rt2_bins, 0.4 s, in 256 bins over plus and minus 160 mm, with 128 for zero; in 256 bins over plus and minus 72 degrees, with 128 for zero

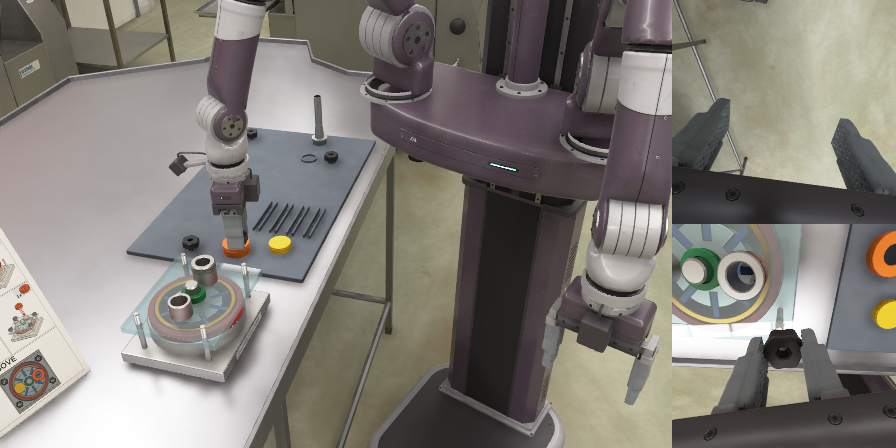R 390 -298 966, 0 -1 -100, -82 -58 0, 32. L 377 312 993, 0 0 -100, 0 100 0, 94. Base. Camera 1026 430 1630, -64 -52 -56, -61 79 -3

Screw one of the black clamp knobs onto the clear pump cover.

0 128 134 130 128 128 131 194 128 128 128 128 128 128 0 128 128 128
